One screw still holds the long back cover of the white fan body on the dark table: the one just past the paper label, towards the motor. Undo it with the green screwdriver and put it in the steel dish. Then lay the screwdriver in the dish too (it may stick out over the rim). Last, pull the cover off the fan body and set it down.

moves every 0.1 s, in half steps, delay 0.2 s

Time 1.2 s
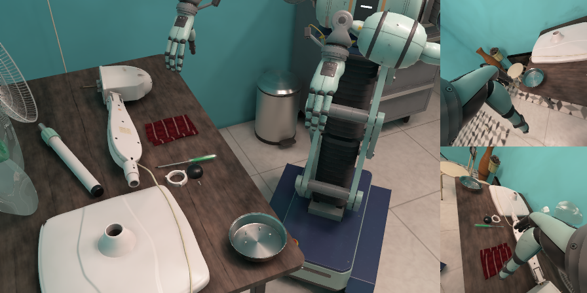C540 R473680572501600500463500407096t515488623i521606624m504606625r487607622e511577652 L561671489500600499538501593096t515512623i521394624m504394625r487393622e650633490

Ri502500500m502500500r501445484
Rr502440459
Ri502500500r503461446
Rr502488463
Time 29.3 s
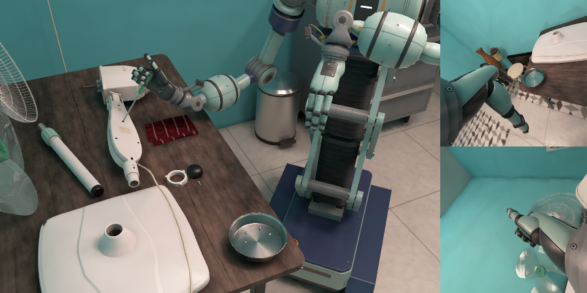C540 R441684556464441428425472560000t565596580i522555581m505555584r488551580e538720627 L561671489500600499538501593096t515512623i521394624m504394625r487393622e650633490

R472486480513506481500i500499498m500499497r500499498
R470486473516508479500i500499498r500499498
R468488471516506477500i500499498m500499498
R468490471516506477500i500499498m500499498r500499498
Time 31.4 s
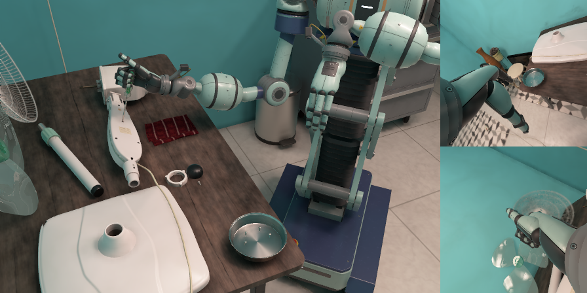C540 R426680543446476419422479559000t566595580i522550571m505550571r488546569e546719592 L562670489500600499538501593096t515512623i521394624m504394625r487393622e650633490

R514518502514452502500i500500495
R514520504514456502500m500500494r500500495
R514520504514458502500i501500495e365388661
R513522505516456502500m500500494r500500495e368362627
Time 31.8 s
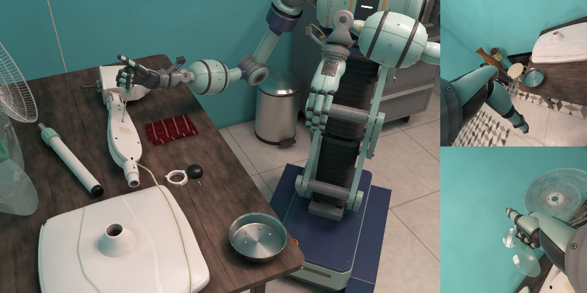C540 R431681541475483405408472528000t567595580i522549569m505549569r488545568e531718625 L562670490500600499538501593096t515512623i521394624m504394625r487393622e650633490

R514522508516454502500i500500495e374348587
R516522510516454502500m500500494e388348549
R516522510518454503500i500500495r499500495e403360516
R519520515520444503500e408360486
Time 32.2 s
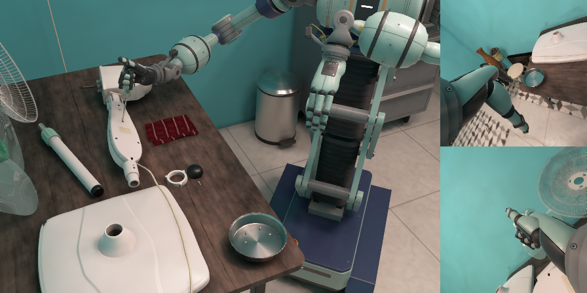C540 R435683541506492401405468497000t567595580i523549569m505548569r488544567e507693654 L562670490500600499538501593096t515512623i521394624m504394625r487393622e650633490

R525520521524430504500r500500495e412364456
R524518527524430504500m500500494r500501495e431400439
R517516529522442504500i500500495r500501495e453444436
R513514530520452503500m500500494r500501495e472480443
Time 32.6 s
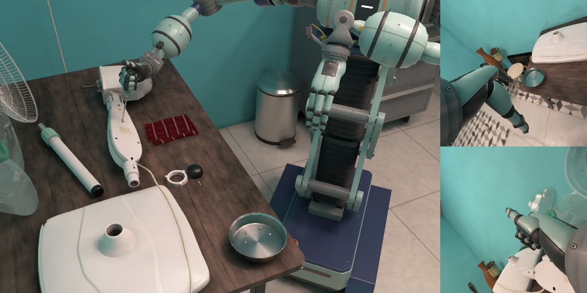C540 R442685542547506412417467454000t567595580i523549568m505548569r488542565e490664656 L562670490500600499538501593096t515512623i521394624m504394625r487393622e650633490

R511514530518456503500r500501495e482512444
R509514529516458502500i500500495
R509514527516460502500m500501493r500501495
R510516525518460503500i500500494
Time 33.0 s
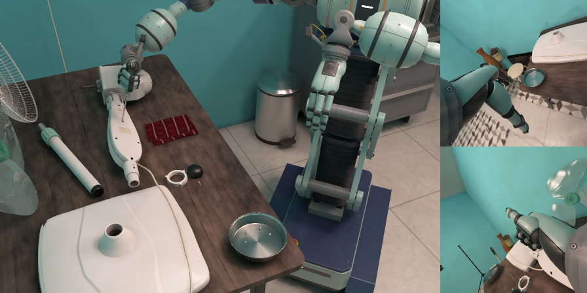C540 R445686546573516434439472426000t568594580i522548568m505547568r488541563e483656646 L562670489500600499538501593096t515512623i521394624m504394625r487393622e650633490

R508516525518460503500
R507514520514470502500m500501493r500501495
hold
hold
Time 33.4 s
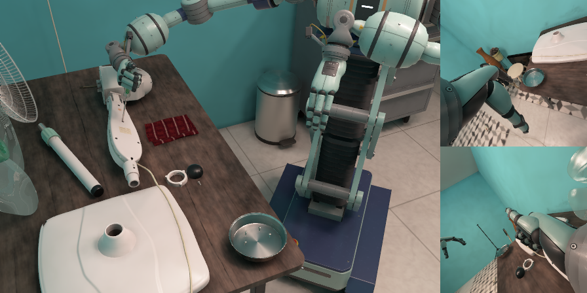C540 R447687550588523458463477410000t568594580i522547567m505547568r488541562e481662634 L562670490500600499538501593096t515512623i521394624m504394625r487393622e650633490

Rm500501493
Rr499501495
R499510510504502499500i500501496m500501496r499501498
R501506511504506499500i500502502m500502502r500503504
